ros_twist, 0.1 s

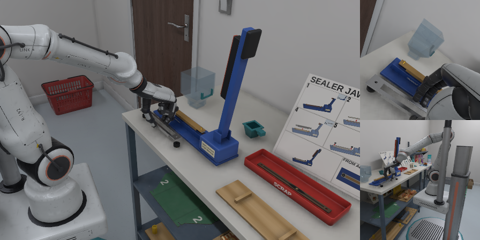R 470 176 46, 5 0 -100, 99 14 5, 27, tips 21 42 176, 34 91 178, 9 91 177, -14 60 80, -31 60 72. Base. Camera 98 -782 670, 37 77 -52, 90 -43 1

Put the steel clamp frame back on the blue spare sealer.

twist: {linear: {x: 0.001, y: -0.001, z: 0.051}, angular: {x: 0.00, y: 0.00, z: 0.00}}
gripper: {position: 0.012}
thumb: {thumb_x: 0.000, thumb_y: 0.000, thumb_z: 0.000}
index: {index_x: 0.000, index_y: 0.000, index_z: 0.000}
middle: {middle_x: 0.000, middle_y: 0.000, middle_z: 0.000}
ring: {ring_x: 0.000, ring_y: 0.000, ring_z: 0.000}
little: {little_x: 0.000, little_y: 0.000, little_z: 0.000}
cmd_vel: {linear: {x: 0.000, y: 0.000}, angular: {z: 0.00}}
